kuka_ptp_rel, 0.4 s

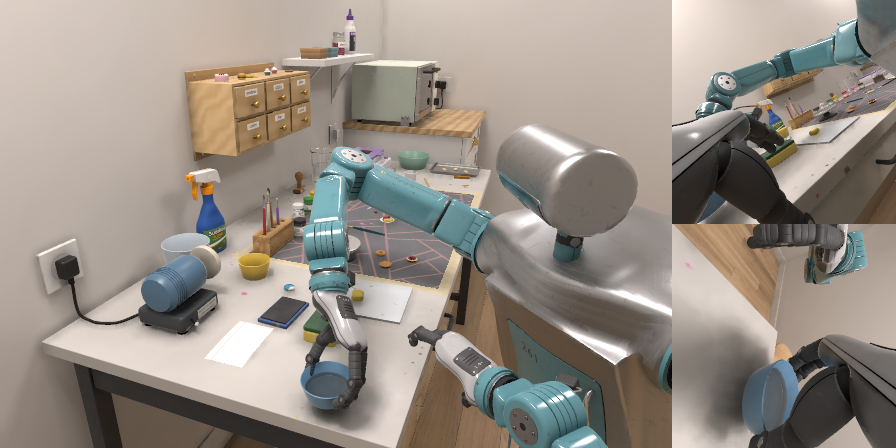R joints -33 135 66 115 117 -35 -56, 587 -81 793, 46 11 -88, -24 97 0, 70, tips 15 4 124, 22 90 125, 4 90 125. L joints 78 42 -55 141 75 -41 19, 406 -34 798, -15 -63 -77, -29 77 -57, 96, tips 15 12 123, 21 -105 124, 4 -106 125. Torso joints 17. Camera 814 469 1293, -37 -85 -37, -92 40 0

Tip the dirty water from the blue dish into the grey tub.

R: PTP_REL {A1 8.05, A2 0.98, A3 -0.57, A4 0.19, A5 -0.12, A6 -1.88, A7 10.66}
R: GRIP(55.7)
